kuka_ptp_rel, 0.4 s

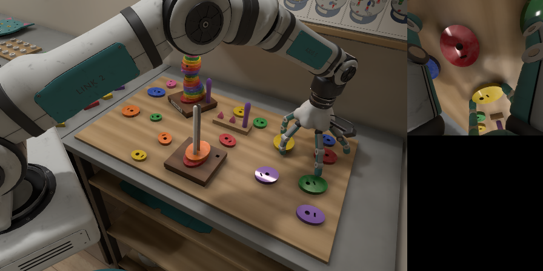R joints 7 60 59 3 64 -140, 745 -72 25, -4 5 -100, -67 74 6, 152, tips 0 -118 127, 110 -36 131, 41 51 147, -45 51 148, -110 -36 131. Torso joints 677. Base. Camera 157 -409 570, 44 62 -65, 83 -56 3

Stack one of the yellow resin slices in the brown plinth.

PTP_REL {A1 -0.26, A2 -7.37, A3 6.88, A4 0.75, A5 0.08, A6 11.59}
GRIP(135.2)
SET_middle({middle_x -1.2, middle_y -1.3, middle_z -0.1})
